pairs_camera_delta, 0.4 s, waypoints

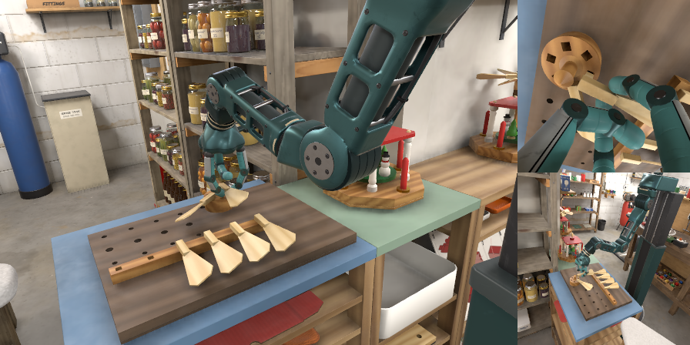R -75 34 827, 4 92 39, 41 34 -85, 22, tips 0 29 106, 13 8 153, -11 7 153. Base. Camera 1213, -6 -93 -36

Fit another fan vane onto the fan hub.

position x=+0 y=+20 z=+5 rotation rx=-1.5 ry=-0.7 rz=-3.4 grip=-15 thumb thumb_x=+0 thumb_y=+0 thumb_z=+0 index index_x=-11 index_y=-6 index_z=-5 middle middle_x=+11 middle_y=-7 middle_z=-6 | base forward=+0 left=+0 turn_left=+0.0
